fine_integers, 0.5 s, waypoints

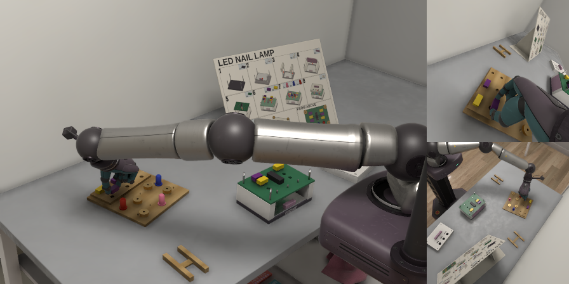R 702 277 49, 20 4 -98, 23 -97 1, 13, tips 15 27 124, 15 66 125, 6 45 63, -10 41 57, -22 41 51. Base. Camera -356 961 891, 62 -61 -49, -69 -73 3
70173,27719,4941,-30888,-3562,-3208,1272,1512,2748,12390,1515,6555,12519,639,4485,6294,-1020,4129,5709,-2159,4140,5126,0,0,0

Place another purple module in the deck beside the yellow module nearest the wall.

63548,18712,9967,-31060,-2386,-3232,0,1613,3823,12128,1675,5415,12225,639,4494,6272,-1049,4153,5694,-2096,4067,5167,-5,-10,0
